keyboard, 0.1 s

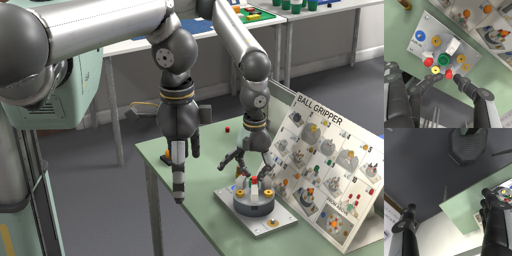R -41 501 792, 0 100 0, 5 0 100, 126, tips 0 -75 145, 23 74 147, 0 74 147, -23 74 147. L 136 756 1164, 0 100 0, 83 0 -55, 20, tips 0 20 145, 23 -96 135, 0 -18 146, -23 -93 137. Base. Camera 897, -2 46 89, 100 4 0

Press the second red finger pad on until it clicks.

L> r1 ring 0 -2 -1
